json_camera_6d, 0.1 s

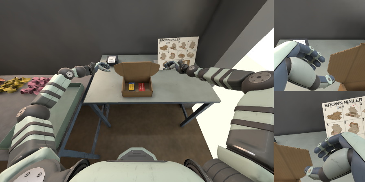R 211 -181 684, -81 11 58, 30 -78 56, 31, tips 13 18 104, 17 61 105, 3 61 105, -10 61 102. L -212 -168 688, 80 18 58, 21 81 -54, 31, tips 13 -17 105, 18 -61 105, 3 -61 105, -11 -62 102. Base. Head 0 52. Camera 1433, 0 -61 -79
{"right": {"position": [0.211, -0.181, 0.684], "rotation": [-0.510, -0.621, -0.596, 0.297, -0.777, 0.555], "gripper": 0.031, "thumb": [0.013, 0.018, 0.104], "index": [0.017, 0.061, 0.105], "middle": [0.003, 0.061, 0.105], "ring": [-0.010, 0.061, 0.102]}, "left": {"position": [-0.212, -0.168, 0.688], "rotation": [0.566, -0.554, -0.611, 0.210, 0.813, -0.543], "gripper": 0.031, "thumb": [0.013, -0.017, 0.105], "index": [0.018, -0.061, 0.105], "middle": [0.003, -0.061, 0.105], "ring": [-0.011, -0.062, 0.102]}, "base": [0.000, 0.000, 0.000], "head": [0.001, 0.908]}

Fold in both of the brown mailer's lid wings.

{"right": {"position": [0.200, -0.192, 0.705], "rotation": [-0.480, -0.661, -0.577, 0.297, -0.742, 0.601], "gripper": 0.031, "thumb": [0.013, 0.018, 0.104], "index": [0.017, 0.061, 0.105], "middle": [0.003, 0.061, 0.105], "ring": [-0.010, 0.062, 0.102]}, "left": {"position": [-0.202, -0.188, 0.703], "rotation": [0.498, -0.649, -0.575, 0.300, 0.751, -0.589], "gripper": 0.030, "thumb": [0.013, -0.018, 0.105], "index": [0.018, -0.061, 0.105], "middle": [0.003, -0.061, 0.105], "ring": [-0.011, -0.062, 0.102]}, "base": [0.000, 0.000, 0.000], "head": [0.000, 0.908]}
